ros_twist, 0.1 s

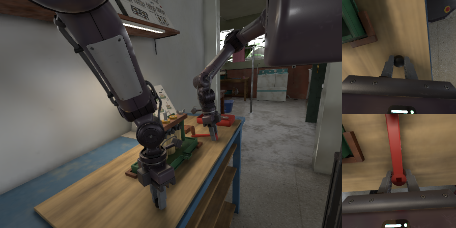R 347 -226 30, -18 0 -98, -2 -100 0, 29. L 369 240 25, 0 0 -100, -93 37 0, 22. Base. Camera 119 543 376, 51 -82 -26, -86 -50 -8

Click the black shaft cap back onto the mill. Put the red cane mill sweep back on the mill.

right_twist: {linear: {x: 0.008, y: -0.002, z: 0.069}, angular: {x: 0.00, y: 0.00, z: 0.00}}
right_gripper: {position: 0.000}
left_twist: {linear: {x: 0.001, y: -0.001, z: 0.060}, angular: {x: 0.00, y: 0.00, z: 0.00}}
left_gripper: {position: 0.000}
cmd_vel: {linear: {x: 0.000, y: 0.000}, angular: {z: 0.00}}
